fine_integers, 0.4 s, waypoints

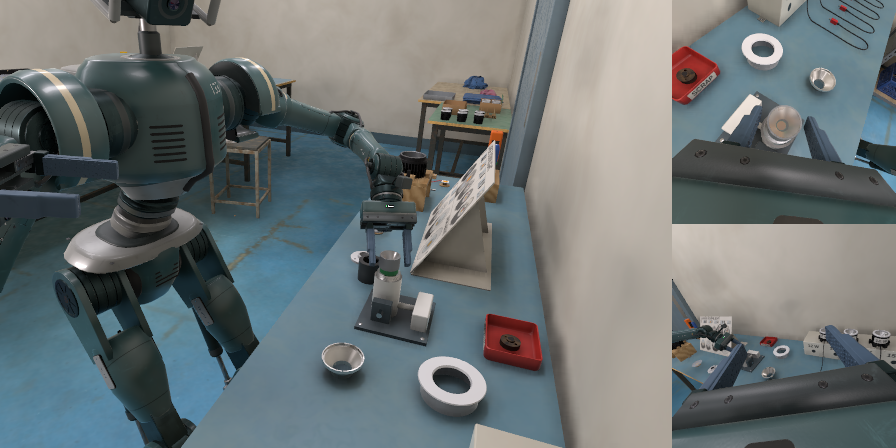R 336 -337 401, 77 63 -7, 63 -77 5, 110. L 468 170 133, 41 -61 -68, -83 -56 0, 60. Base. Camera 763 -585 566, -45 79 -41, 86 51 5
33618,-33702,40073,-18960,-7232,-17969,11000,46763,16979,13274,22765,-12158,9906,5988,0,0,0

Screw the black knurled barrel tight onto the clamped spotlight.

33617,-33704,40074,-18961,-7234,-17971,11000,46058,17947,15873,23471,-11618,9036,5988,-7,4,0
